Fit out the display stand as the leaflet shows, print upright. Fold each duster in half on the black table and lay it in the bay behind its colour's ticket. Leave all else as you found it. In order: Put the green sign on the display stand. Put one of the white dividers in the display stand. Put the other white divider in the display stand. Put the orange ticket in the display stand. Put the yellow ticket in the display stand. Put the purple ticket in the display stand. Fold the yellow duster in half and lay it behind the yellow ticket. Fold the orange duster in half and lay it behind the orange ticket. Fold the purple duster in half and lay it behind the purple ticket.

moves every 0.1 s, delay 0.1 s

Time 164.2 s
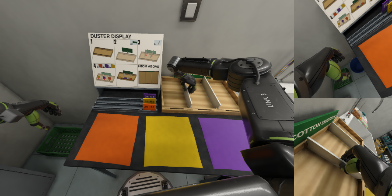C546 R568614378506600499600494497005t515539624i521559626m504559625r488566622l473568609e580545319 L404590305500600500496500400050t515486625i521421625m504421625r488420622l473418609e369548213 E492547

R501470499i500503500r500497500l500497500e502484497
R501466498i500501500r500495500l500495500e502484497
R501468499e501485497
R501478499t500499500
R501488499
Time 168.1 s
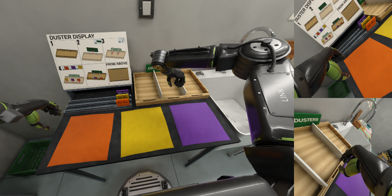C546 R540596370508600506590490543018t515530624i521564625m504564625r488565622l473567609e576531317 L403590305500600500496500400050t515486625i521421625m504421625r488420622l473418609e370548213 E492547

R463498488501481499500e485495502
R463498488501481499500
R463499488501481499500
R462499488501481499500
R464499488502482500500
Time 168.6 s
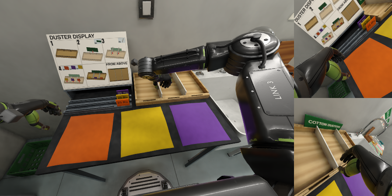C546 R519596364507599511568487572018t515530624i521564625m504564625r488565622l473567609e568529319 L404590305500600500496500400050t515486625i521421625m504421625r488420622l473418609e370548213 E492547

R463498488502481500500e483496501
R463498488502481499500e481495500
R463498488501481499500e481497500
R463499488501481499500e482499500
R463498488502481499500e482499500
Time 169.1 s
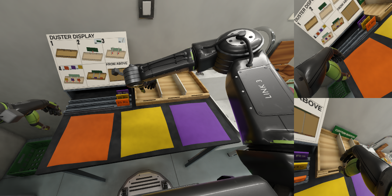C546 R498596358504599516539484591018t515530624i521564625m504564625r488565622l473567609e559527319 L404590305500600500495500400050t515486625i521421625m504421625r488420622l473418609e370548213 E492547

R464498488502481499500e483500500
R464498488501481499500e483499499
R464498488501481499500
R464499488502482500500
R471504490502485500500
